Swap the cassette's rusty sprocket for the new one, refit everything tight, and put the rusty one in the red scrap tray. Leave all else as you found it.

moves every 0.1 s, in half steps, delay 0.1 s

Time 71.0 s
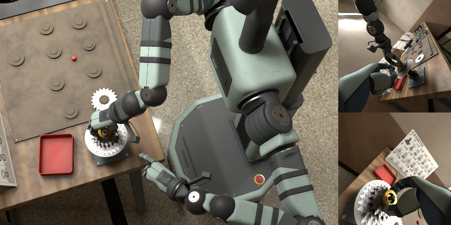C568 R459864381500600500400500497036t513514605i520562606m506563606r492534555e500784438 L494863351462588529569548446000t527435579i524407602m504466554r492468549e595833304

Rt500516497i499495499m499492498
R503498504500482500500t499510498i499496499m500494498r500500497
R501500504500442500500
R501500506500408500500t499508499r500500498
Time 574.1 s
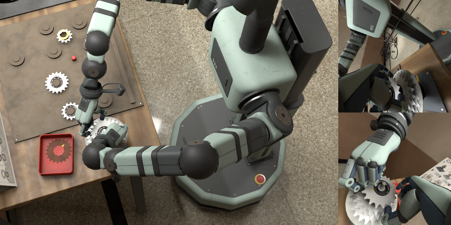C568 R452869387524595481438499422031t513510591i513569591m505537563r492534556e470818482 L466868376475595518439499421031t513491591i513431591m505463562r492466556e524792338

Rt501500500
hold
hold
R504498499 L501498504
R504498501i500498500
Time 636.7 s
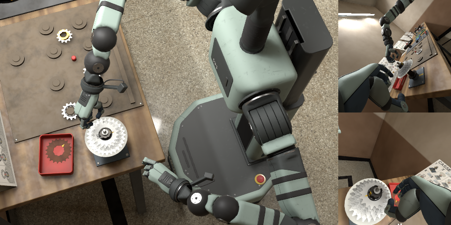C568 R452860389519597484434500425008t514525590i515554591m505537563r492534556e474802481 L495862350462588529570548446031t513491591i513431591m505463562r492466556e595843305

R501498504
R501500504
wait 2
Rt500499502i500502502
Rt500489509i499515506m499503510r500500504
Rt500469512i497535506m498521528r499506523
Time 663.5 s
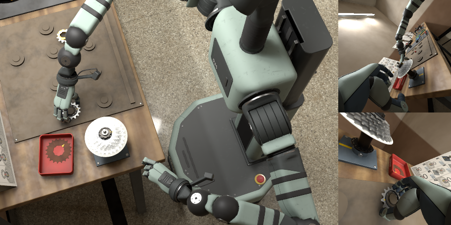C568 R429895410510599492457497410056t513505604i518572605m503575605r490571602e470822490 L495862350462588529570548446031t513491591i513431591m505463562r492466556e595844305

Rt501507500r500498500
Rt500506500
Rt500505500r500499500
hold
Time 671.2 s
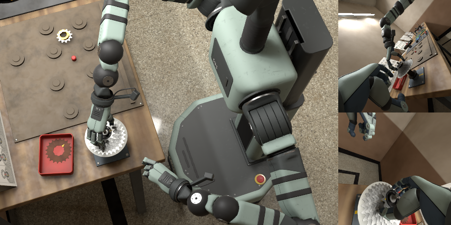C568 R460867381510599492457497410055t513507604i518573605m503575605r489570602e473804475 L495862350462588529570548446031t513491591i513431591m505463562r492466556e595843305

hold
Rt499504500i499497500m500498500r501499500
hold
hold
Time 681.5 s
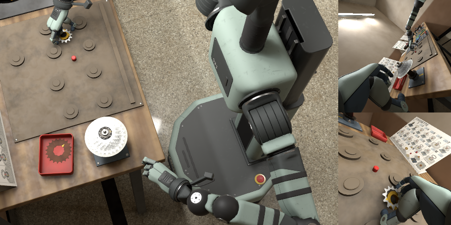C568 R418896480516598485432500427037t513505595i513573596m505537562r492533555e488825526 L495862351462588529570548446031t513491591i513431591m505463562r492466556e595843304

Rt500504497i500496497
Rt500504499i500500499
Ri500497500
Rt500505500i501495500m500500497r500500498
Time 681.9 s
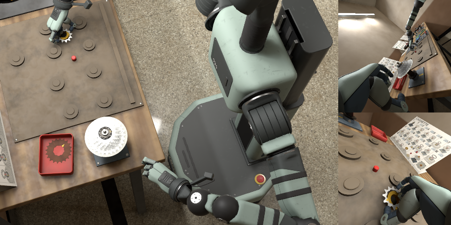C568 R418896480516598485432500427032t513509592i513570592m505537562r492533555e488825526 L495862351462588529570548446031t513491591i513431591m505463562r492466556e595843304

Ri501494500
Rr500500497
Rm500500497
Rr500500498
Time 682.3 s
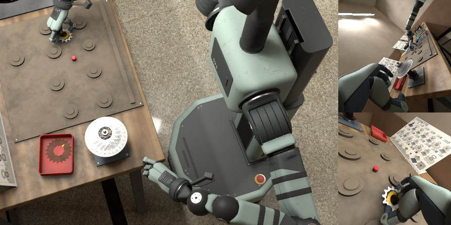C568 R419896480516598485432500427030t513510592i513568592m505537560r492533553e488825526 L495862351462588529570548446031t513491591i513431591m505463562r492466556e595843304

Rm500500497r500500498
Rm500500497r500500498
hold
Rm500500498r500500498
R502498500
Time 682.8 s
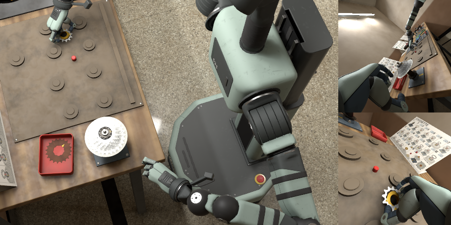C568 R418896480516598486432500427030t513510592i513568592m505537555r492533550e488825526 L495862351462588529570548446031t513491591i513431591m505463562r492466556e595843304

R502492500m500501498r500501498
R502486502
R502480502
R502474500
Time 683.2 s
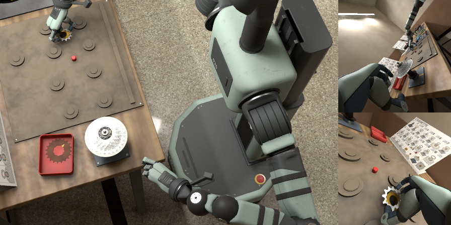C568 R418894480516598486432500427030t513510592i513568592m505538553r492534548e488824526 L495862351462588529570548446031t513491591i513431591m505463562r492466556e595843304

R502468500r500501499
R502472500
R502486500
hold
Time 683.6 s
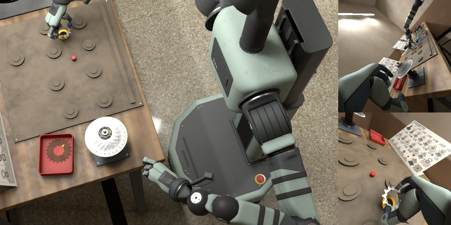C568 R419889480516598485432500427030t513510592i513568592m505538553r492535547e489822527 L495862351462588529570548446031t513491591i513431591m505463562r492466556e595843304

hold
R500510502
R499520504
R499524506
R499522504
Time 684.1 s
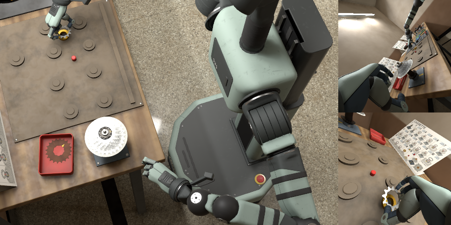C568 R418891480516598485432500427030t513510592i513568592m505538553r492535547e488823526 L495862351462588529570548446031t513491591i513431591m505463562r492466556e595843304

R500514502
R500508502
R502506502
R502506500
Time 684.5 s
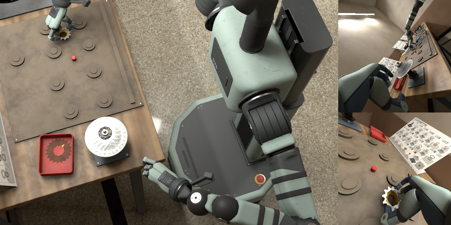C568 R418895481516598485432500427030t513510592i513568592m505538553r492535547e488825526 L495862351462588529570548446031t513491591i513431591m505463562r492466556e595843304

R502502500
hold
hold
Ri500497499r500501500
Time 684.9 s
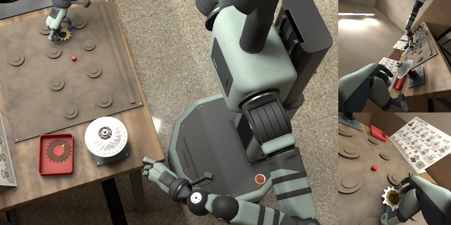C568 R418896481516598485432500427030t513510592i513568592m505538553r492535547e488825526 L495862351462588529570548446031t513491591i513431591m505463562r492466556e595843304

Rt500501500i500499500
Rt500499500i500500501r500499500
Rt500499501i500501501r500499500
Ri500501502
hold
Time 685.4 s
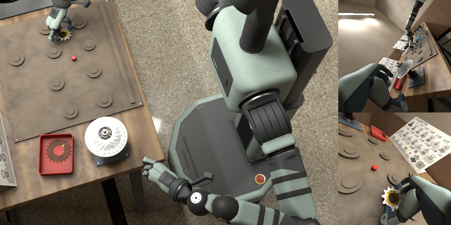C568 R418896481516598485432500427032t513509592i513569593m505538553r492535547e488825526 L495862351462588529570548446031t513491591i513431591m505463562r492466556e595843304

hold
Rt501500501
hold
hold
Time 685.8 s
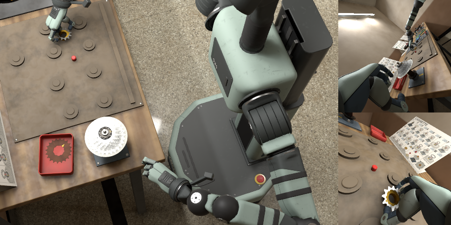C568 R418896481516598485432500427032t513509593i513570595m505538553r492535547e488825526 L495862351462588529570548446031t513491591i513431591m505463562r492466556e595843304

hold
hold
hold
R502496500
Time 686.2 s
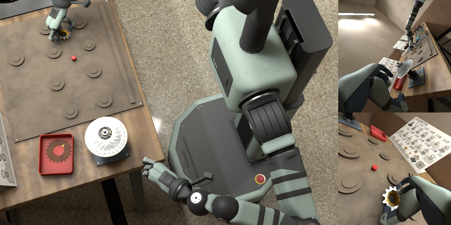C568 R418896481516598485432500427033t514509594i513570595m505538553r492535547e488825526 L495862351462588529570548446031t513491591i513431591m505463562r492466556e595843304

R502494500
hold
Rt499500500
R502498502t499499500i500501500m500499503r500499503
Rm500499506r500499505
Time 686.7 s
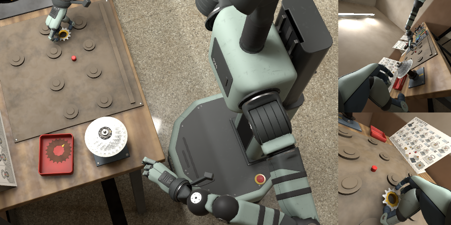C568 R418895481516598485432500427032t513509594i513570595m505537554r492535548e488825526 L495862351462588529570548446031t513491591i513431591m505463562r492466556e595843304

Rm500499506
R502498500t499499499i499501499m500500505r500500505
R502498500500504500500m500500504
R500500502500510500500i500501500r500500503
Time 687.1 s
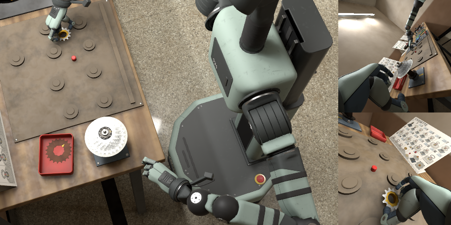C568 R418895481516598485431500428034t513508593i512571594m505537561r492534554e488825526 L495862351462588529570548446031t513491591i513431591m505463562r492466556e595843304

R501500504498514500500t500499500i500501500
R503500504498514500500
R500500502500510500500
hold
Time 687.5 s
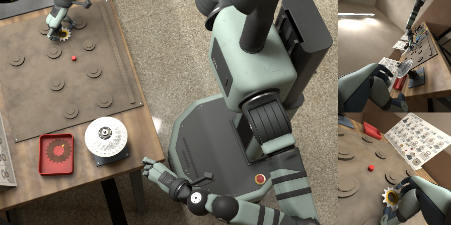C568 R417895482515597483424500435035t513507593i512572594m505536562r492534555e490825528 L495862351462588529570548446031t513491591i513431591m505463562r492466556e595843304

R502498500500502500500
hold
hold
hold
Rt500502499i500498498
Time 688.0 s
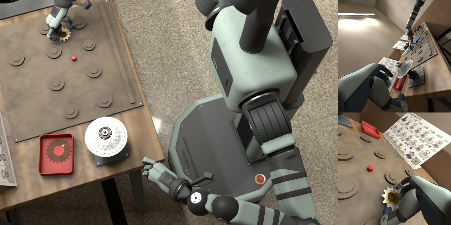C568 R417895482515597483424500435035t513507593i512572594m505536562r492534555e490825528 L495862351462588529570548446031t513491591i513431591m505463562r492466556e595843304

Rt501506497i501495497
hold
Ri500496499
Ri500499500
Rt499503499i500496499m500500499r500500499
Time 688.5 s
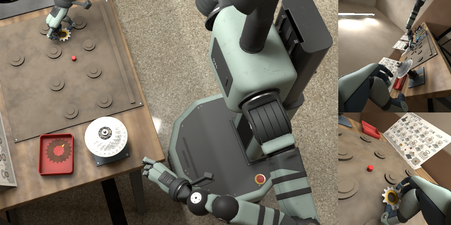C568 R417895482515597483424500435029t514512591i513569591m505536562r492534555e490825528 L495862351462588529570548446031t513491591i513431591m505463562r492466556e595843304

Rt499505499i501493499m500500497r500500497
hold
Rm500500497
Rm500500497r500500498
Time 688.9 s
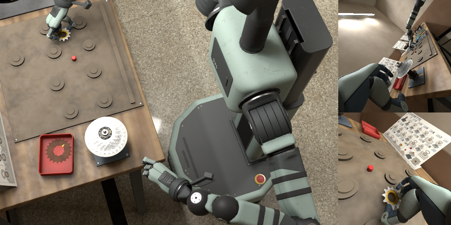C568 R417895481515597483424500435028t513512591i513569592m505537560r492534553e490825528 L495862351462588529570548446031t513491591i513431591m505463562r492466556e595843304

Rr500500498
hold
Rm500500497r500500498
hold
hold
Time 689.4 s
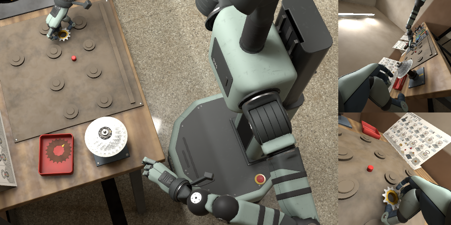C568 R417895481515597483424500435028t513512591i513569592m505537555r492534550e490825528 L495862351462588529570548446031t513491591i513431591m505463562r492466556e595843304

Rm500501498r500501498
R502500502
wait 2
R502496500r500501499
R502490500
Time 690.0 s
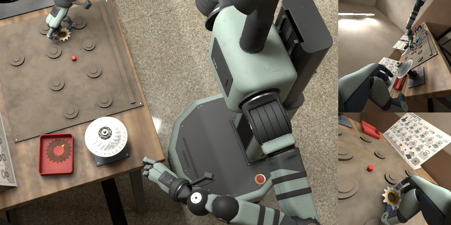C568 R417895482514597483424500435029t513512591i513569592m505538553r492535548e490825528 L495862351462588529570548446031t513491591i513431591m505463562r492466556e595843304

R502484500
R502480502
R502472502
R502464500
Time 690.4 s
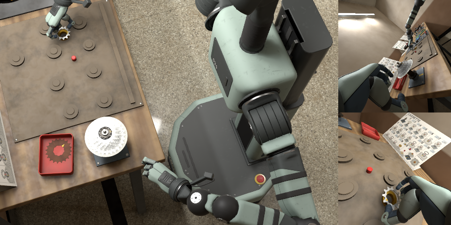C568 R417893482515597483424500435029t513512591i513569592m505538553r492536547e490824528 L495862351462588529570548446031t513491591i513431591m505463562r492466556e595843304

R502462500
R502464500e500492498
R502478500e497500496
hold
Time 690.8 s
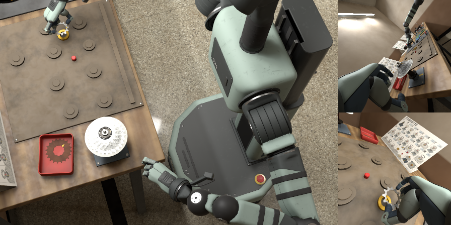C568 R417884482514597483424500435029t513512591i513569592m505538553r492536547e491822529 L495862351462588529570548446031t513491591i513431591m505463562r492466556e595843304

hold
hold
R512488476
R524478449
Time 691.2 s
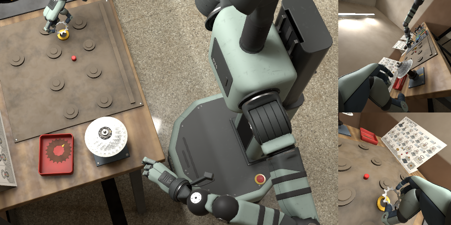C568 R418884481515597483424500435029t513512591i513569592m505538553r492536547e491822529 L495862351462588529570548446031t513491591i513431591m505463562r492466556e595843304

R532470432
R536468421
R537466415
R537466415
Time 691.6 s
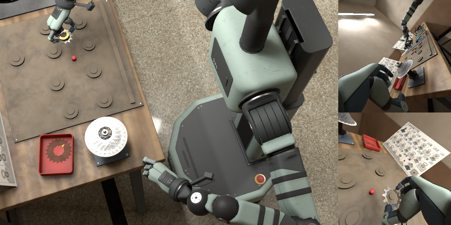C568 R424878465514598483424500435029t513512591i513569592m505538553r492536547e491819528 L495862351462588529570548446031t513491591i513431591m505463562r492466556e595843304

R539464415
R539464415
R537464415e476482467
R537466415e473480460
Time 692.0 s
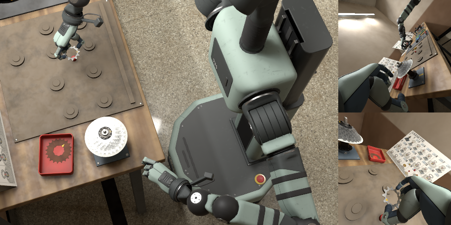C568 R432870446514598483424500435029t513512591i513569592m505538553r492536547e487814522 L495862351462588529570548446031t513491591i513431591m505463562r492466556e595843304

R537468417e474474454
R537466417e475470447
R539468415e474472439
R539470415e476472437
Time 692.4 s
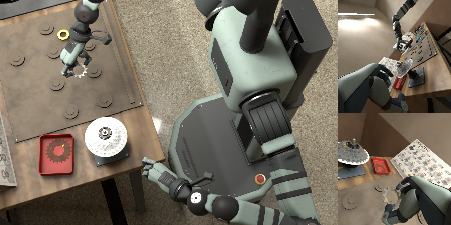C568 R440863427514598483424500435029t513512591i513569592m505538553r492536547e481808511 L495862350462588529570548446031t513491591i513431591m505463562r492466556e595843304

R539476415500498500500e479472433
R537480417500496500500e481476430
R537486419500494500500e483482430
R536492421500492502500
